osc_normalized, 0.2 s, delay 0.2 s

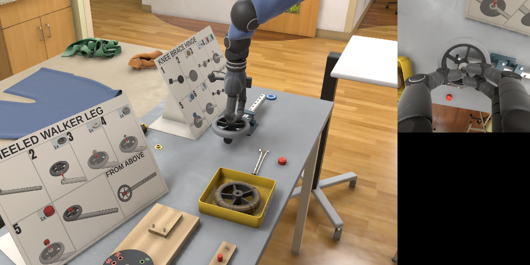R 790 -257 918, -1 0 -100, 40 -92 0, 3, tips 0 -15 159, 15 13 160, -15 9 159. Base. Camera 116 740 1585, 55 -66 -51, -77 -64 1

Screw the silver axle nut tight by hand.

[0.006, 0.019, 0.000, -0.011, 0.010, -0.583, 1.00, 0.000, 0.009, 0.001, 0.000, -0.011, -0.004, 0.000, -0.012, -0.003, 0.000, 0.000, 0.000]
